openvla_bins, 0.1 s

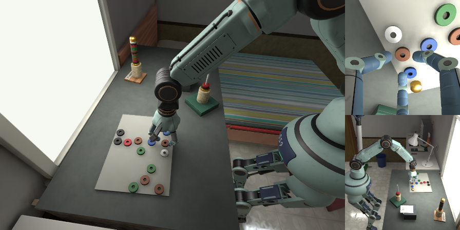R -27 87 622, -6 67 74, -59 -62 52, 40, tips 0 -28 146, 24 14 146, -24 14 146. Base. Camera 573, 5 -67 -74

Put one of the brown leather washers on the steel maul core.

127 132 133 128 128 128 73 128 128 128 128 128 128 128 128 128 128 128 128
